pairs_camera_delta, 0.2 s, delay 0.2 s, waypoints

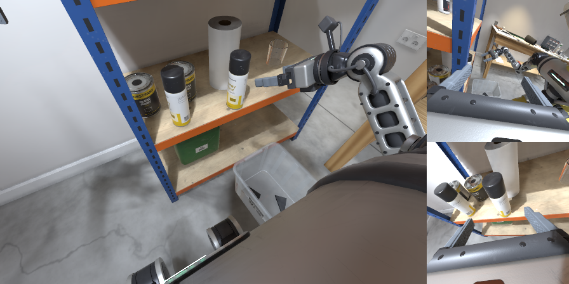R 165 -180 510, -58 -17 80, 77 -45 46, 110. L -268 -125 204, 94 -16 30, 32 68 -66, 110. Camera 1024, 0 -59 -81

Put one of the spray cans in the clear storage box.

R: position x=-16 y=+22 z=+55 rotation rx=-3.1 ry=+8.1 rz=-5.3 | L: position x=+0 y=+0 z=+0
